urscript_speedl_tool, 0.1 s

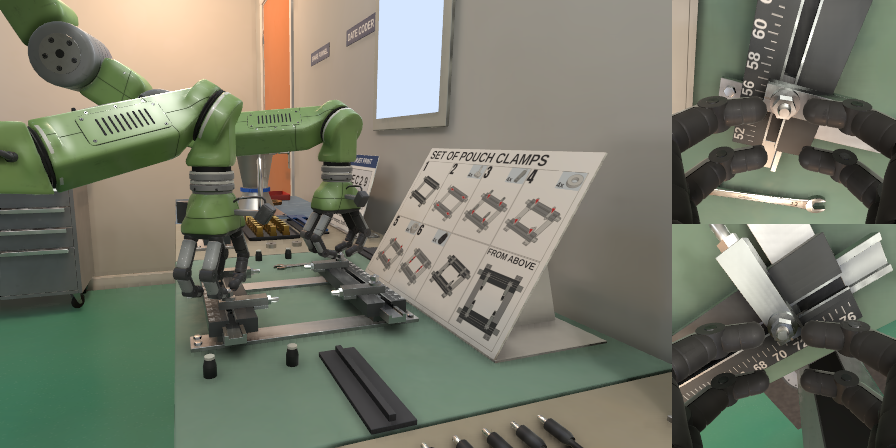R -170 216 618, 0 100 0, -20 0 -98, 21, tips 19 -19 130, 18 19 131, -18 19 131, -18 -18 131. L 2 218 855, 0 100 0, -84 0 -55, 21, tips 18 19 131, 18 -19 131, -18 -19 130, -18 18 130. Base. Camera 273, 0 18 98, 100 -1 0

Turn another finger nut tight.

speedl(in_tool([0.000, 0.000, 0.000, 0.01, 0.00, -0.05]), a=5) # right
rq_move(212) # right
set_thumb([0.000, 0.000, 0.000]) # right
set_index([0.000, 0.000, 0.000]) # right
set_middle([0.000, 0.000, 0.000]) # right
set_ring([0.000, 0.000, 0.000]) # right
speedl(in_tool([0.000, 0.004, 0.001, -0.01, 0.00, -0.05]), a=5) # left
rq_move(211) # left
set_thumb([0.000, 0.000, 0.000]) # left
set_index([0.000, 0.000, 0.000]) # left
set_middle([0.000, 0.000, 0.000]) # left
set_ring([0.000, 0.000, 0.000]) # left
set_base([0.000, 0.000, 0.00])
